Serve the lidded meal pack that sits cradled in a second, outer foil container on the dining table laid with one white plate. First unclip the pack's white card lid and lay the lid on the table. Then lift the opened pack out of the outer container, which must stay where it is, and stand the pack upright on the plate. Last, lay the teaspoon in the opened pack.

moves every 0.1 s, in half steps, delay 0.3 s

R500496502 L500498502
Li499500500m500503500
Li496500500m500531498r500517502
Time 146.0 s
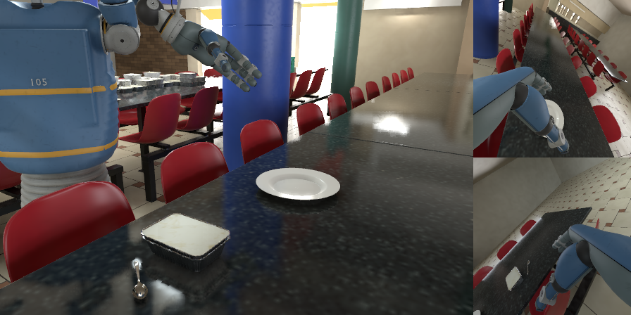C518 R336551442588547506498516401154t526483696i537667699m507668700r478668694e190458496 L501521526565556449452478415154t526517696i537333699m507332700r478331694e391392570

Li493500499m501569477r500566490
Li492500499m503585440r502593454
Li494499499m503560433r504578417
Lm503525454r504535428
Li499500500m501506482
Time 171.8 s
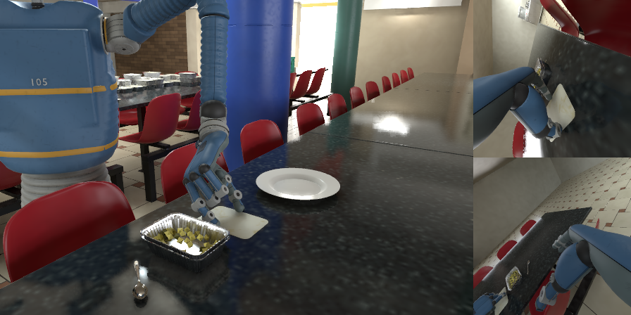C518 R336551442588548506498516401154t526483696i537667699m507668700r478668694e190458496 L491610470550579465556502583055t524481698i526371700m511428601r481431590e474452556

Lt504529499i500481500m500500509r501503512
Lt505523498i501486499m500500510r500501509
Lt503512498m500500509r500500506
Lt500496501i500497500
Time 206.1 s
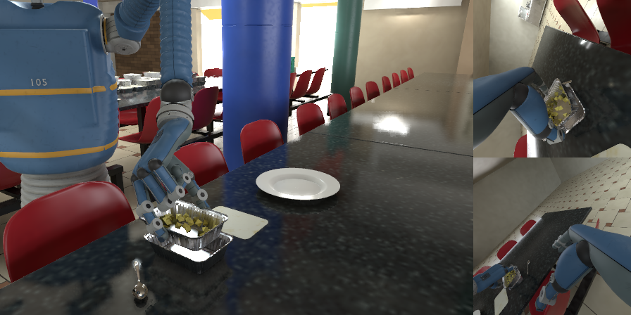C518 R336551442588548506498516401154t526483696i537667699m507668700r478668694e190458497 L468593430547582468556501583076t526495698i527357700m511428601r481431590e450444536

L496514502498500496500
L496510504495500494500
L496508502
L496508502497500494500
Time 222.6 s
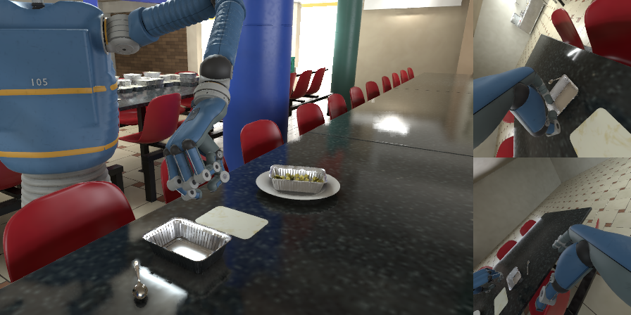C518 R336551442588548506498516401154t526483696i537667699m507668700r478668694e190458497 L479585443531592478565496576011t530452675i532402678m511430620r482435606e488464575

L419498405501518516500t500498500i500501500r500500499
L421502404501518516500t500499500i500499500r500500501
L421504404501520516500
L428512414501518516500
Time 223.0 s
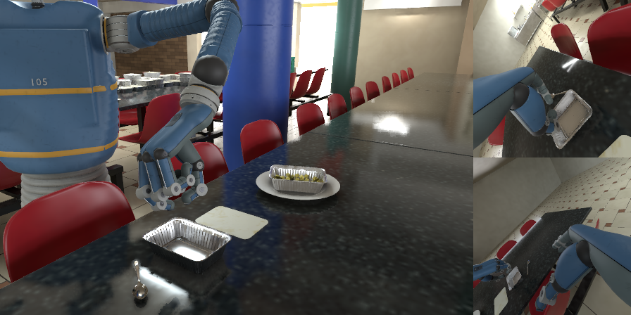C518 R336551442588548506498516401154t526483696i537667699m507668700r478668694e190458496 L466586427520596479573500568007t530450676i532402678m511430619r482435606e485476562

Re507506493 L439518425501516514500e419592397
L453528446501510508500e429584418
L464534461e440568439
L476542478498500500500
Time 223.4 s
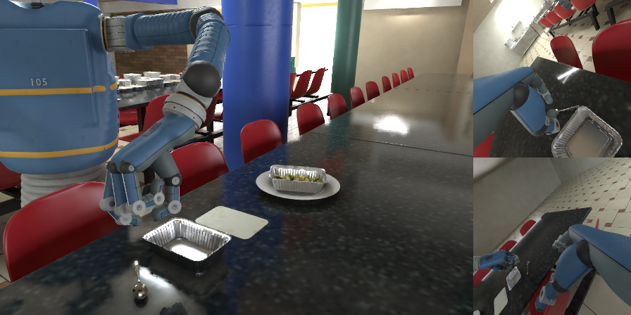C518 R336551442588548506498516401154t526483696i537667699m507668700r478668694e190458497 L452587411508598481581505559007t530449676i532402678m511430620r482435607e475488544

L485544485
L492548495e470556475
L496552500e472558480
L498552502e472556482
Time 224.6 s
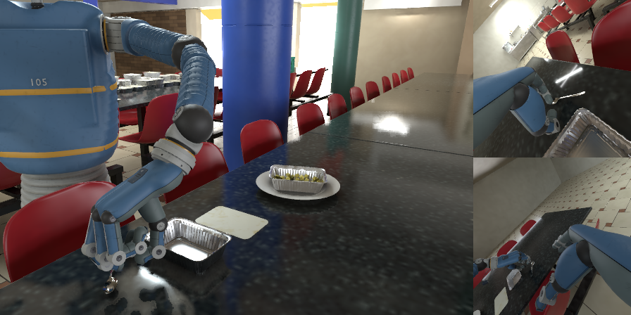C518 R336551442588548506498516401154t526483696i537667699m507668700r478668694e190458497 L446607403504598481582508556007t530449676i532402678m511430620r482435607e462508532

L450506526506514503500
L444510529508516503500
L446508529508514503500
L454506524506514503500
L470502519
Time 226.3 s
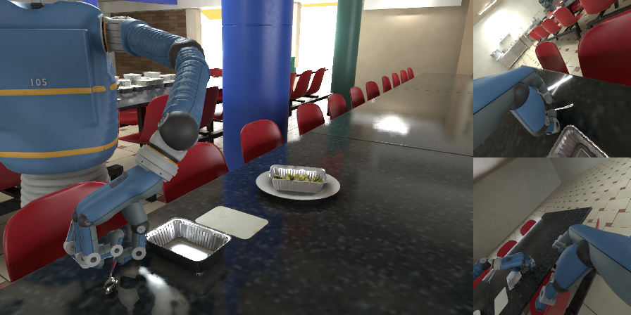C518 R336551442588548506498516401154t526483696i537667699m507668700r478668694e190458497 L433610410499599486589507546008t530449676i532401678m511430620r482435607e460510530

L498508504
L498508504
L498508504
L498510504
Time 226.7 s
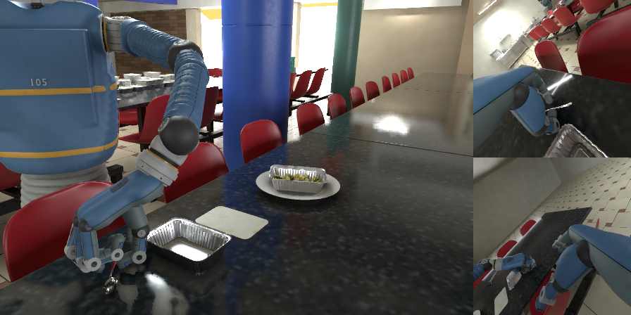C518 R336551442588548506498516401154t526483696i537667699m507668700r478668694e190458497 L433613410499599486589507546008t530449676i532401678m511430620r482435607e459512530

L498510502
L498496504
Lt499501501i499499501
hold
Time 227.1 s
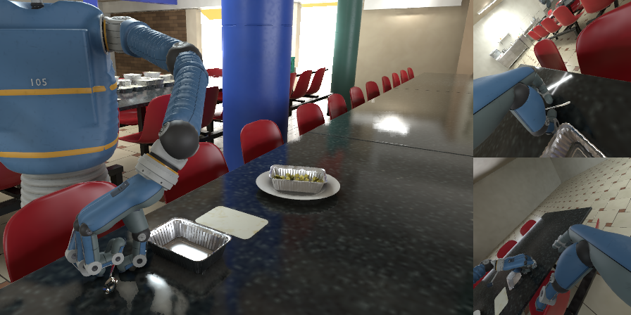C518 R336551442588548506498516401154t526483696i537667699m507668700r478668694e190458497 L433615410499599486589508546007t530449675i532401678m511430620r482435607e458513530

hold
hold
L498496504
Lt500498501i500502500
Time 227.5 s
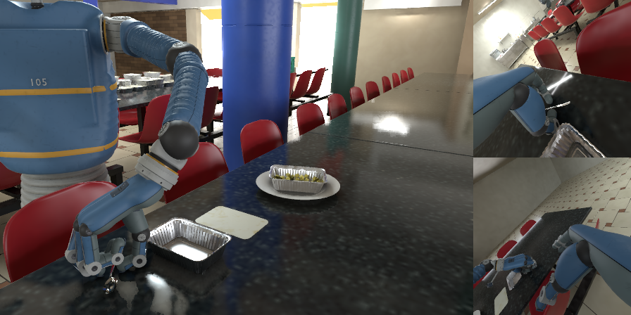C518 R336551442588548506498517401154t526483696i537667699m507668700r478668694e190458497 L433615410499599486589507546008t530449676i532401678m511430620r482435607e458513530

Lt500495500i500505500
L498498502
L498500502t500496500i501505500
Li501505500
Lt500498500i500505500
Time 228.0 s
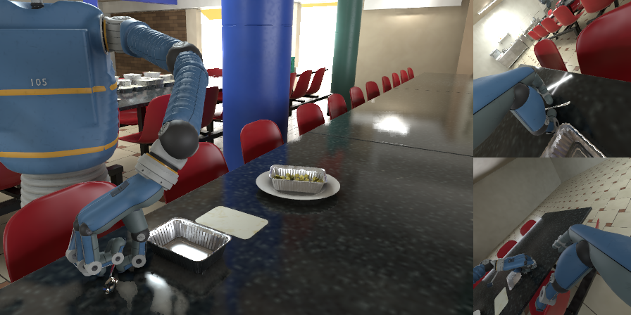C518 R336551442588547506498516401154t526483696i537667699m507668700r478668694e190458497 L433615410499599486589507546003t529446676i532403679m511430620r482435607e458513530

Lt500497500i500505500
Lt500496500i500505500
Lt500496500
Lt500496500i500505501
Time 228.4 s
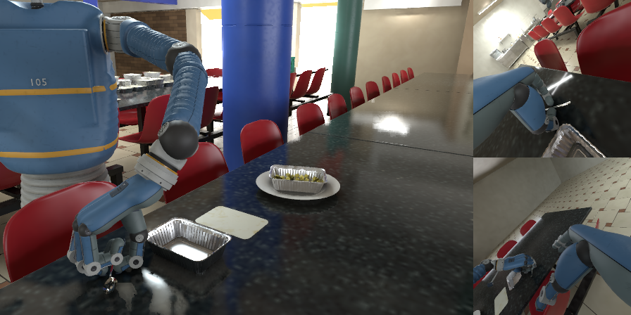C518 R336551442588547506498516401154t526483696i537667699m507668700r478668694e190458497 L433615410499599486589508546000t529443676i533409678m511430620r482435607e458513529

Lt500496500
Lt500499499i500501499m500500499r500500499
Lt501498498i501502498m500500495r500500495
Lm500501495
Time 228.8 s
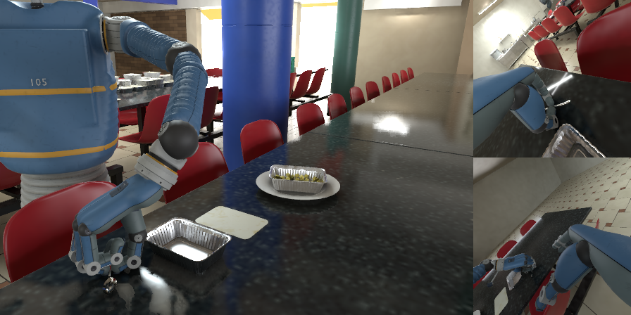C518 R336551442588547506498516401154t526483696i537667699m507668700r478668694e190458497 L433614409498599486588508546000t529439677i533412679m511430619r482435607e458513529

Lt501497499i501504499m500501495r500500495
Lm500500495r500500495
L501500506m500500495
L498494504i500503499m500500495r500499496
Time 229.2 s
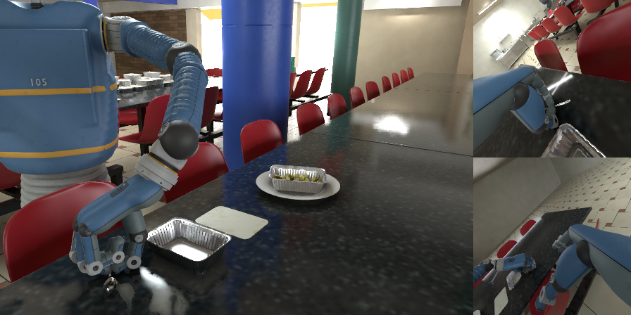C518 R336551442588547506498516401154t526483696i537667699m507668700r478668694e190458497 L433615410499599486588508546000t530439676i534413678m511431615r482435602e458513529

L499490506m500500495r500499496
L501482506
L501476506i500502499m500499497r500498497
L500470504t500499500i500501500m500499499r500498499
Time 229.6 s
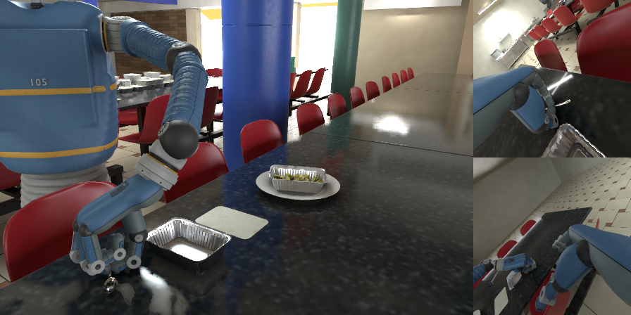C518 R336551442588547506498516401154t526483696i537667699m507668700r478668694e190458497 L433615410499599486589508546000t530439676i534413678m511431609r482435597e458513529

L496466504t500499500m500499502r500499501
L498460502m500500503r500501503
L498452504502500500500m500500503
L498442502i500501499m500500502r500501502
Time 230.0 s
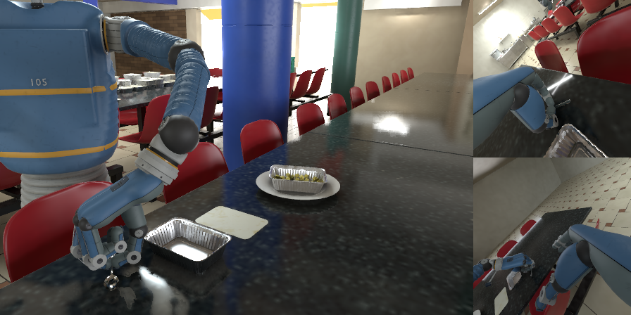C518 R336551442588547506498516401154t526483696i537667699m507668700r478668694e190458497 L433611410499599486588507546000t530438676i534415678m511430605r482433593e460511531

L498434502
L498434502m500500501
L498438502
L498450504
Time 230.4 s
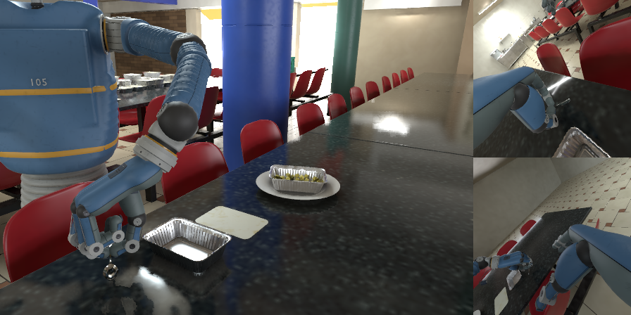C518 R336551442588547506498516401154t526483696i537667699m507668700r478668694e190458497 L433604410499599487588507546000t530437676i533414678m511430609r482434597e461507531

Lm500500501r500500501
hold
L498494504
hold
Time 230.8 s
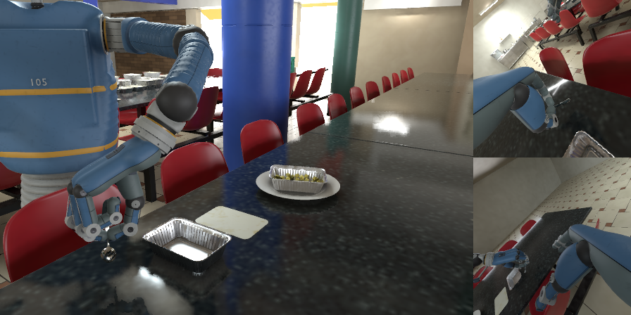C518 R336551442588547506498516401154t526483696i537667699m507668700r478668694e190458497 L433595410499599487588507546000t530437676i533414678m511430609r482434597e463501532

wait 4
L500496504
hold
hold
L512492519498498500500
L525486532498494500500
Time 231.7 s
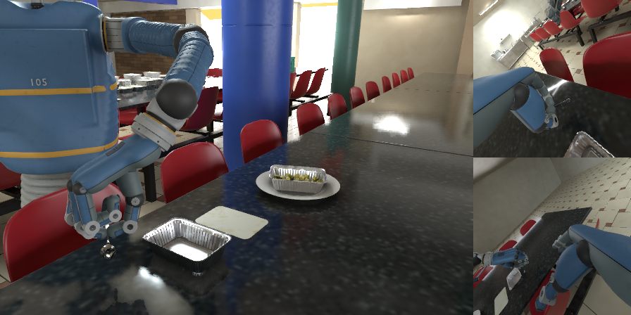C518 R336551442588548506498516401154t526483696i537667699m507668700r478668694e190458497 L433594410499599487588507546000t530437676i533414678m511430610r482434598e464500532

L543480550498490498500
L551474560500488500500
L558476565500488500500t500498499
L560478567500490502500i500502499m500500499r500500499
L562484567500490502500m500500498r500499498
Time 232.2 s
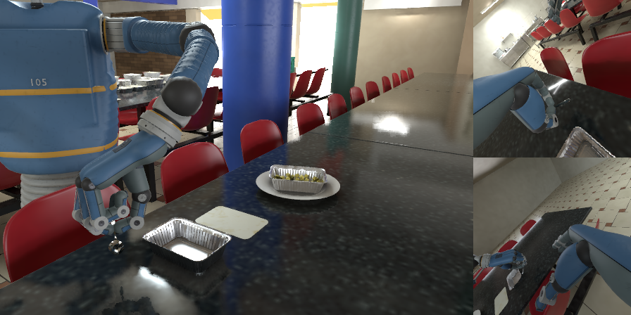C518 R336551442588547506498517401154t526483696i537667699m507668700r478668694e190458497 L437593414500599486587507549000t530437676i533414678m511430610r482434598e469498538

L562484569500488502500t500497499i500503499m500499497r500499497
L569486574502486500500m500499496r500499497
L573490582502484500500r500499497
L578490586500482500500m500500498
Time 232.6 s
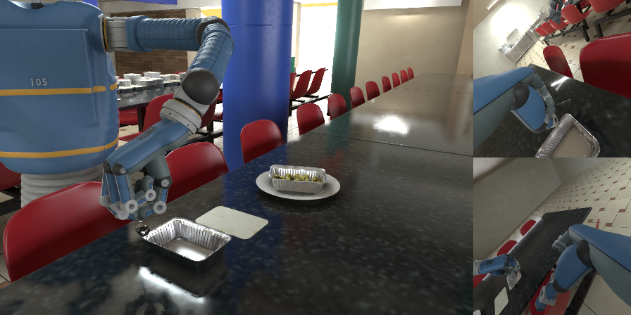C518 R336551442588547506498516401154t526483696i537667699m507668700r478668694e190458497 L447590424501599485584507554000t530437676i534414678m511430609r482434597e480494551

L580494587500482500500
L580494587500482500500m500500499
L580496587502484500500
L580496587502484500500
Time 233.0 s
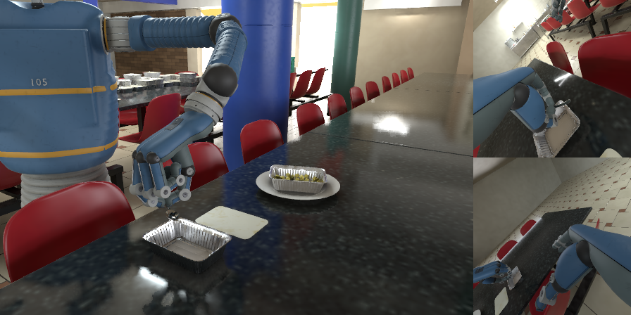C518 R336551442588547506498516401154t526483696i537667699m507668700r478668694e190458497 L460588437503599485578507562000t530437676i534415678m511429605r482432593e489491566

L580496587502484500500
L580496587502482500500
L580496587502482500500
L580494587502482500500
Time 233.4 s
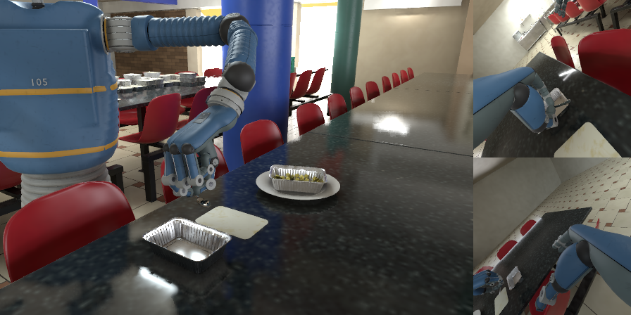C518 R336551442588547506498516401154t526483696i537667699m507668700r478668694e190458497 L474588451505599485571507570000t530437676i534415678m511429604r482432593e496490583

L580496587502484500500
L580496587502484500500
L580496587502484500500
L580494587502482498500
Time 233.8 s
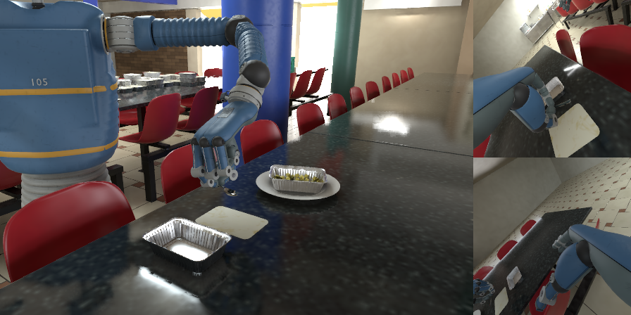C518 R336551442588547506498516401154t526483696i537667699m507668700r478668694e190458497 L487588463506599485564508576000t530437676i534415678m511429604r482432593e499491600

L580494585502482498500
L580496587502482498500
L580496585500482500500
L580496587500482500500
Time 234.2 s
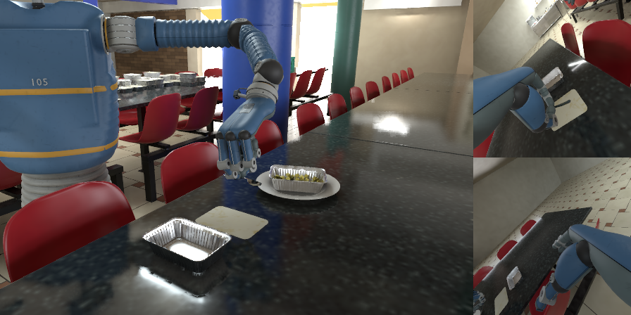C518 R336551442588547506498516401154t526483696i537667699m507668700r478668694e190458497 L503588480508599485555508583000t530437676i534415678m511429604r482432593e500493615

L580496587500482500500
L580496587502482498500
L582496585502482498500
L582496585502482498500
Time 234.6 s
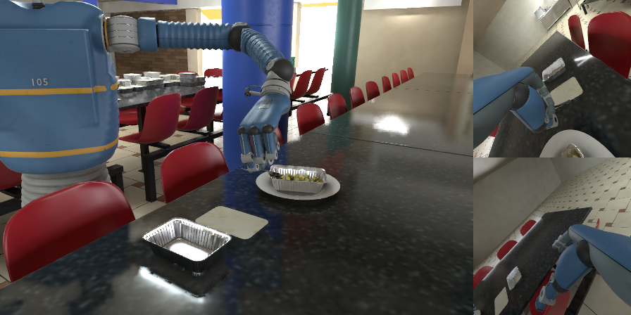C518 R336551442588547506498516401154t526483696i537667699m507668700r478668694e190458497 L517588494510598486546508588000t530437676i534415678m511429604r482432593e499496629

L580498585502482498500
L571502578500482498500
L564508571500482498500e492502529
L551518558
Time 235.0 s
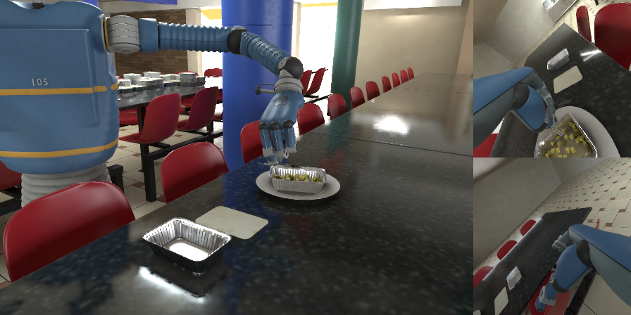C518 R336551442588547506498516401154t526483696i537667699m507668700r478668694e190458497 L531588508512598487537508593000t530437676i534415678m511429604r482432593e497499641

L540530545502492498500
L524540526
L511546513t500499500i500501500m500500502r500501501
L500542504m500501503r500501503
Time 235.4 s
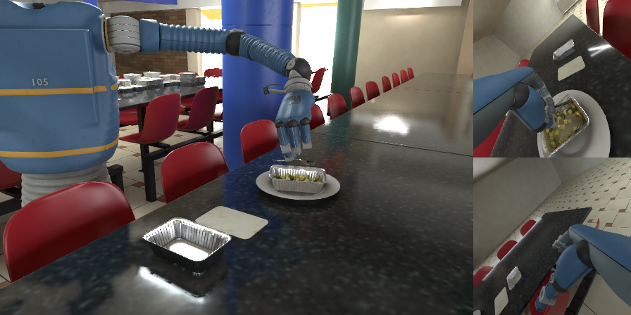C518 R336551442588547506498516401154t526483696i537667699m507668700r478668694e190458497 L543590520513598487527509596000t530437676i534415678m511429604r482432593e495501649

L498534502m500501504
L496526502t500498499i500502499
L496522502
Lm500499499
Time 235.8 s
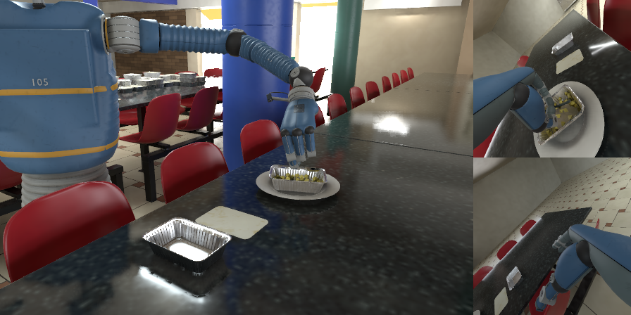C518 R336551442588548506498516401154t526483696i537667699m507668700r478668694e190458497 L547598523514598488526508596000t530437676i533415678m511429606r482433594e495501648

L496506502r500500499
hold
L498498502m500500499
Li500503499
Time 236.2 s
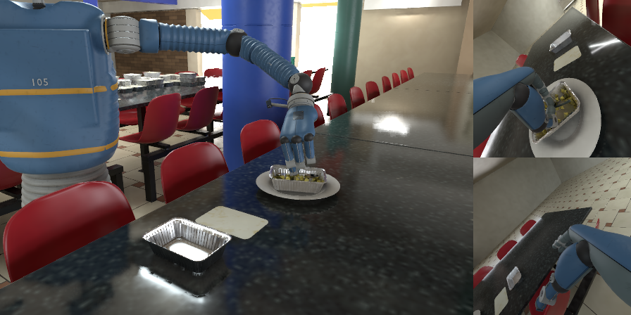C518 R336551442588548506498516401154t526483696i537667699m507668700r478668694e190458497 L546603524514598488526508596000t529437676i533415678m511430608r482433596e496501646

Lt501497499m500500499r500499499
Lm500500498r499499498
hold
hold
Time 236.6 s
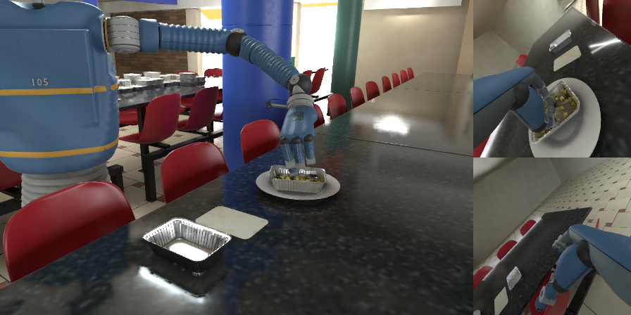C518 R336551442588548506498516401154t526483696i537667699m507668700r478668694e190458497 L546603523514598488526508596000t529437676i533415678m511429606r482433595e496501646

hold
hold
hold
hold
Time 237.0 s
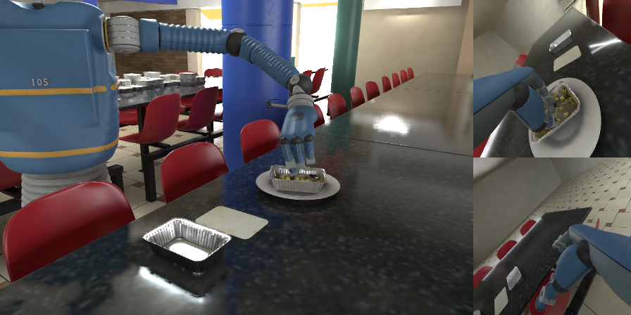C518 R336551442588548506498516401154t526483696i537667699m507668700r478668694e190458497 L546603523514598488526508596000t529437676i533415679m511429605r481432593e496501646

hold
hold
hold
hold
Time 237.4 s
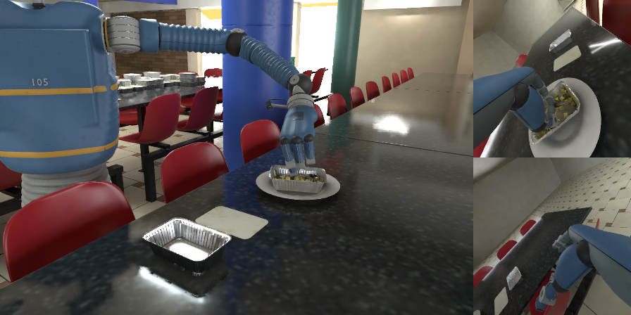C518 R336551442588548506498516401154t526483696i537667699m507668700r478668694e190458497 L546603523514598488526508596000t529437676i533415679m511429605r481432593e496501646

hold
hold
hold
hold
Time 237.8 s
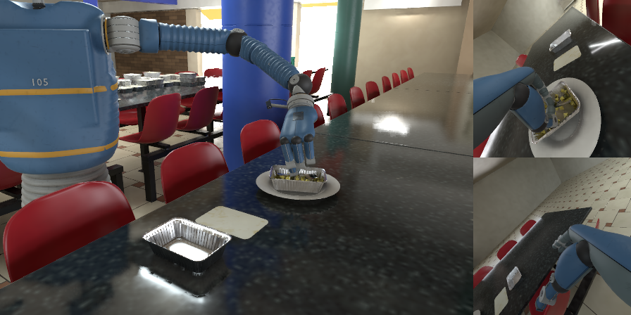C518 R336551442588548506498516401154t526483696i537667699m507668700r478668694e190458497 L546603523514598488526508596000t529437676i533415679m511429605r481432593e496501646

hold
hold
hold
hold
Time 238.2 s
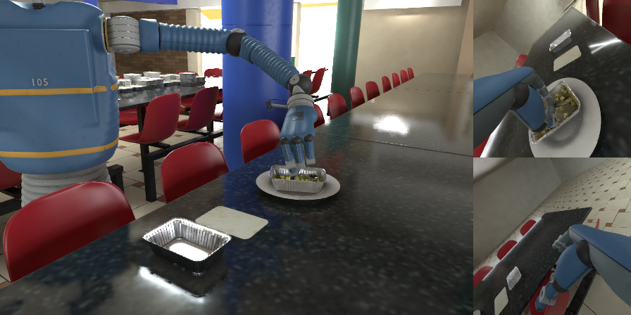C518 R336551442588548506498516401154t526483696i537667699m507668700r478668694e190458497 L546603523514598488526508596000t529436676i533415679m511429605r481432593e496501646

hold
hold
hold
hold
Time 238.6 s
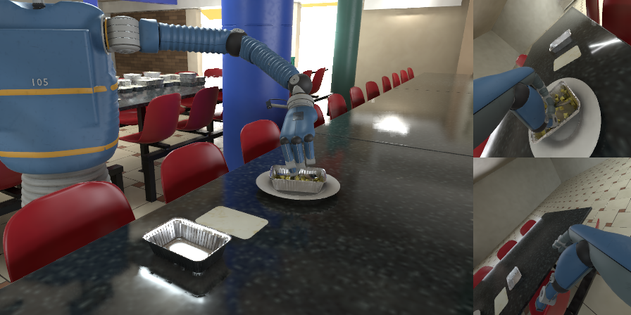C518 R336551442588548506498516401154t526483696i537667699m507668700r478668694e190458497 L546603523514598488526508596000t529436676i533415679m511429605r481432593e496501646

hold
hold
hold
hold
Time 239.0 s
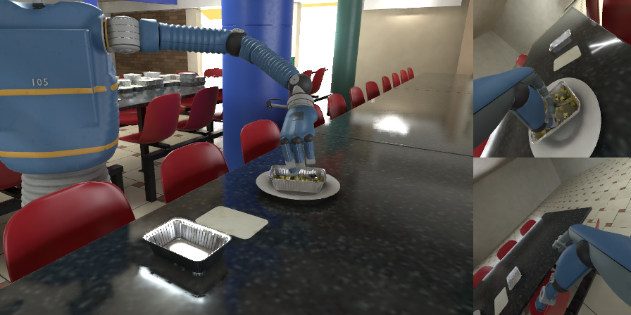C518 R336551442588548506498516401154t526483696i537667699m507668700r478668694e190458497 L547603523514598488526508596000t529436676i533415679m511429605r481432593e496501646

hold
hold
hold
hold
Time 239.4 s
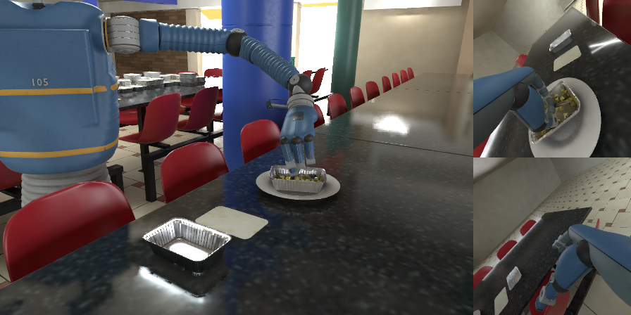C518 R336551442588548506498516401154t526483696i537667699m507668700r478668694e190458497 L547603523514598488526508596000t529436676i533415679m511429605r481432593e496501646

hold
hold
hold
hold
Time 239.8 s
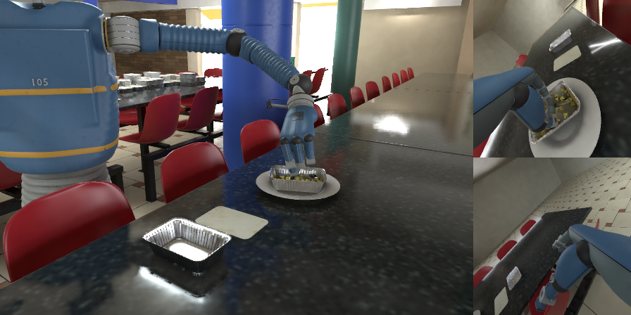C518 R336551442588548506498516401154t526483696i537667699m507668700r478668694e190458497 L546603523514598488526508596000t530436676i533415679m511429605r481432593e496501646

hold
hold
hold
hold
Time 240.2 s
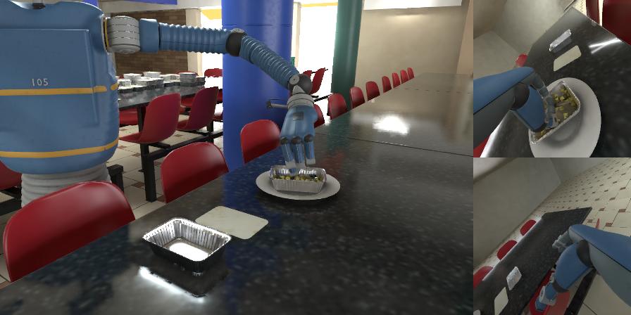C518 R336551442588548506498516401154t526483696i537667699m507668700r478668694e190458497 L547603523514598488526508596000t530436676i533415679m511429605r481432593e496501646

hold
hold
hold
hold
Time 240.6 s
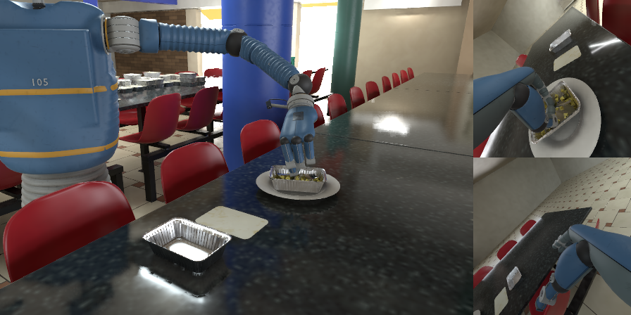C518 R336551442588548506498516401154t526483696i537667699m507668700r478668694e190458497 L547603523514598488526508596000t530436676i533415679m511429605r481432593e496501646

hold
hold
hold
hold
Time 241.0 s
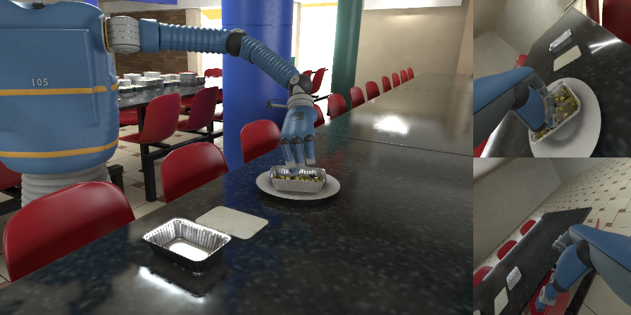C518 R336551442588548506498516401154t526483696i537667699m507668700r478668694e190458497 L546603523514598488526508596000t530436676i533415679m511429605r481432593e496501646

hold
hold
hold
hold
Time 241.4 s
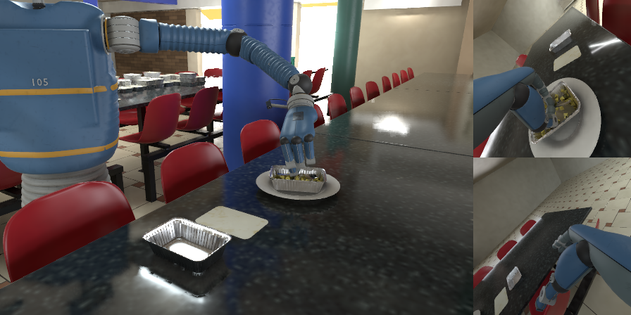C518 R336551442588548506498516401154t526483696i537667699m507668700r478668694e190458497 L547603523514598488526508596000t530436676i533415679m511429605r481432593e496501646

hold
hold
hold
hold
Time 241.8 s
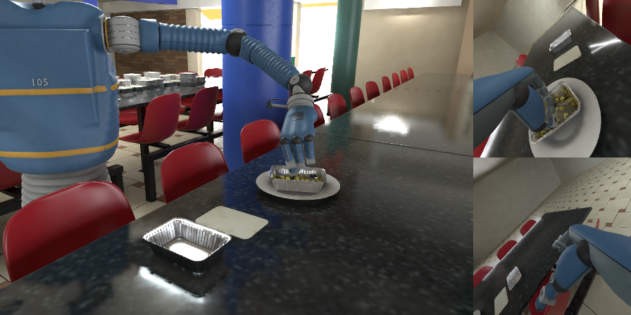C518 R336551442588548506498516401154t526483696i537667699m507668700r478668694e190458497 L546603523514598488526508596000t530436676i533415679m511429605r481432593e496501646

hold
hold
hold
hold
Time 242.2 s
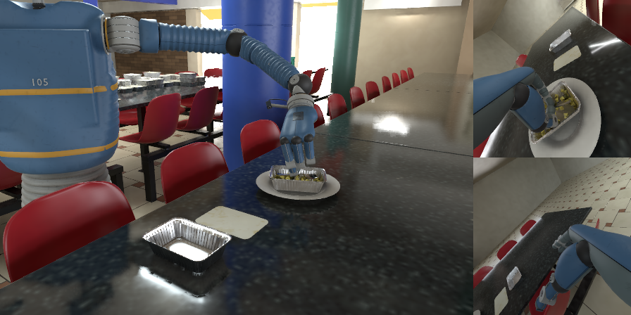C518 R336551442588548506498516401154t526483696i537667699m507668700r478668694e190458497 L547603523514598488526508596000t530436676i533415679m511429605r481432593e496501646

hold
hold
hold
hold
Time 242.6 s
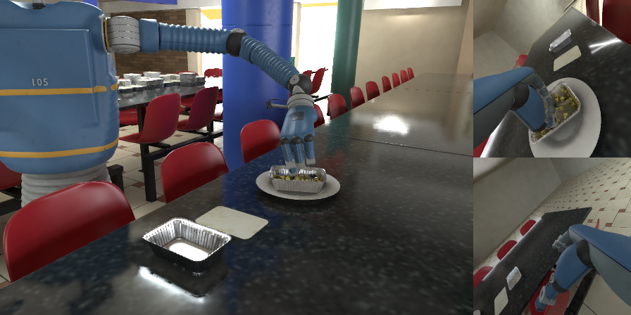C518 R336551442588548506498516401154t526483696i537667699m507668700r478668694e190458497 L547603523514598488526508596000t530436676i533415679m511429605r481432593e496501646

hold
hold
hold
hold
